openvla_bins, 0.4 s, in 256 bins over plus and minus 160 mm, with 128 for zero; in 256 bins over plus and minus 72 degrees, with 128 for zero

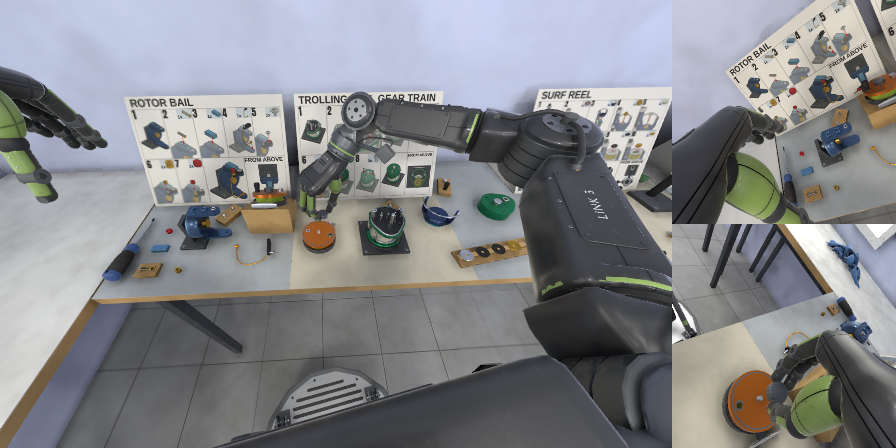R -31 -30 532, 0 67 75, -85 39 -35, 17, tips 15 31 124, 24 64 125, 6 63 124, -10 43 56, -22 42 51. L -341 -79 289, 0 66 75, 22 73 -64, 96, tips 15 12 123, 21 -106 124, 4 -106 125, -13 -107 122, -28 -104 102. Base. Camera 495, 0 -66 -76

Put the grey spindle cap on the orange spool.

113 148 152 128 118 118 7 128 128 128 128 128 128 128 128 128 128 128 128 128 128 128 128 128 128 128 128 128 255 128 128 128 128 128 128 128 128 128 128 128 128 128 128 128 128 128 128
